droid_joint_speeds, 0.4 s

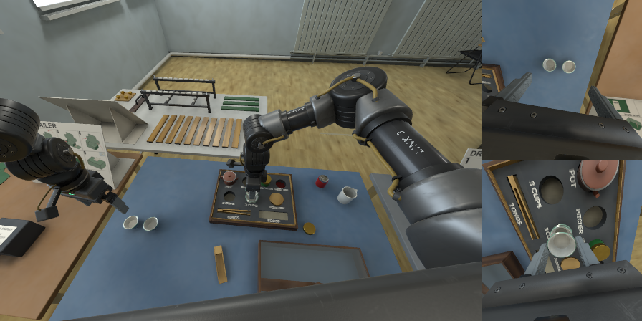R joints 93 10 -118 100 -63 -2 -80, 477 -94 99, 0 0 -100, 98 -19 0, 53. L joints 122 53 -131 131 -67 4 144, 400 359 223, 0 0 -100, 31 95 0, 110. Torso joints 801. Base. Camera 127 -8 693, 65 -7 -76, -11 -99 0

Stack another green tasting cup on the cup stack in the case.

[-0.08, -0.01, -0.04, -0.06, 0.04, -0.06, -0.04, 0.56, 0.00, 0.00, 0.00, 0.00, 0.00, 0.00, 0.00, 0.00, 0.000, 0.000, 0.000, 0.000]
